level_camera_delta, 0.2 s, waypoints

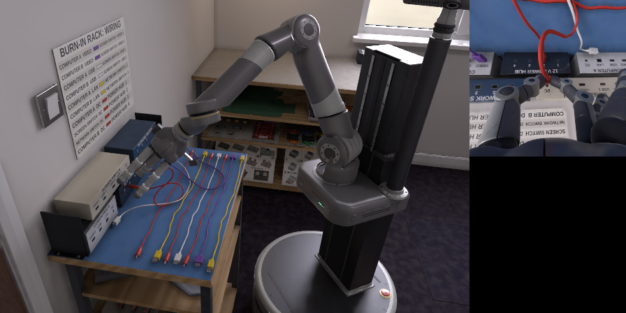R -263 646 966, -68 73 6, -16 -7 -98, 4, tips 0 -15 175, 30 125 156, 0 13 177, -30 116 165. Base. Camera 756, 1 52 85, 100 -3 0

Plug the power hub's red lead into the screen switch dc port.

R492501500501498503496t500534479i500501500m500449463r500502499 B500500500
